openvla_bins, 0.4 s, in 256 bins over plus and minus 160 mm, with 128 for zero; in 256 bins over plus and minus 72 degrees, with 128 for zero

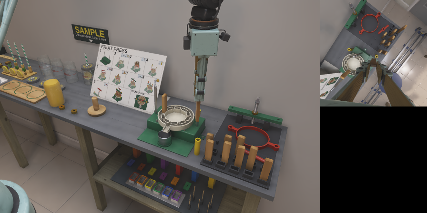R 141 -49 896, 3 84 55, -2 55 -84, 23. Camera 737, -2 -83 -56

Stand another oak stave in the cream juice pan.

115 103 173 129 152 144 27
